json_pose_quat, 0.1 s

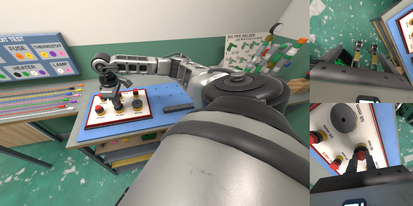R 454 -241 840, 0 0 -100, -61 79 0, 24. L 361 136 1057, 0 0 -100, 0 -100 0, 110. Base. Head -53 46. Camera 88 -65 1215, 42 -56 -72, -80 -60 0
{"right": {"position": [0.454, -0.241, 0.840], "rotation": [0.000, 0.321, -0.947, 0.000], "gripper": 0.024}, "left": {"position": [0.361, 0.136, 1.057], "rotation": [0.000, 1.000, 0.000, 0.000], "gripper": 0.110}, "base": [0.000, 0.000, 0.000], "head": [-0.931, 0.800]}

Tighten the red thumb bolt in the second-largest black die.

{"right": {"position": [0.453, -0.242, 0.840], "rotation": [0.000, 0.095, -0.995, 0.000], "gripper": 0.000}, "left": {"position": [0.360, 0.136, 1.057]}, "head": [-0.929, 0.800]}
